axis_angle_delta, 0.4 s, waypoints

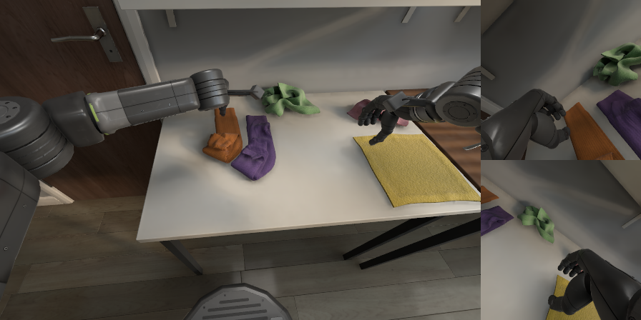R 511 -387 112, 8 0 -100, 99 -7 8, 52, tips 15 13 124, 21 80 125, 4 80 125, -13 81 122, -28 83 109. L 677 -4 82, 28 -1 -96, -96 6 -28, 21, tips 15 -29 124, 21 -65 125, 4 -65 125, -13 -65 122, -28 -67 110. Base. Head -5 42. Camera 164 -10 467, 61 -6 -79, -9 -100 1

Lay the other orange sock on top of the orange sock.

right position: 0.0 0.0 0.0; gripper: 5.2; thumb: 0.0 0.0 0.0; index: 0.0 0.1 -0.1; middle: 0.0 0.1 0.0; ring: 0.0 0.0 0.0; little: 0.0 0.0 0.0
left position: 7.8 -1.0 -4.7; rotation: 0.00 0.93 0.37 14.5; gripper: 2.1; thumb: 0.0 0.0 0.0; middle: 0.0 -0.1 0.0; ring: 0.0 0.0 0.0; little: 0.0 0.0 0.0
base: 0.0 0.0 0.0
